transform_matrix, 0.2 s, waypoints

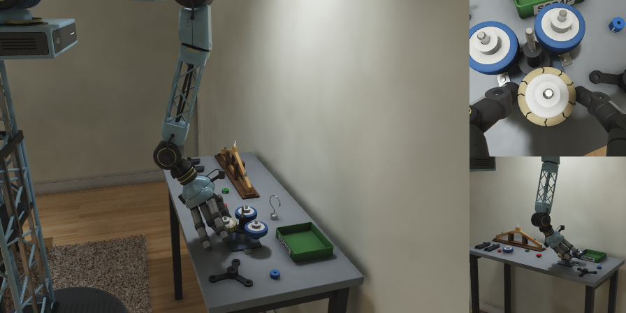R 613 -201 76, 56 -18 -81, -27 -96 2, 65, tips 0 -47 176, 30 122 159, 0 42 178, -30 123 159. Camera 448 -1281 743, 17 91 -38, 98 -18 1
matrix: 0.783 -0.271 0.560 0.613 -0.207 -0.962 -0.176 -0.201 0.586 0.022 -0.810 0.076; gripper: 0.065; thumb: 0.000 -0.047 0.176; index: 0.030 0.122 0.159; middle: 0.000 0.042 0.178; ring: -0.030 0.123 0.159

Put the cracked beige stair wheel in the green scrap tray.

matrix: 0.783 -0.271 0.560 0.613 -0.207 -0.962 -0.176 -0.201 0.586 0.021 -0.810 0.076; gripper: 0.050; thumb: 0.000 -0.032 0.174; index: 0.030 0.126 0.155; middle: 0.000 0.018 0.173; ring: -0.030 0.126 0.155
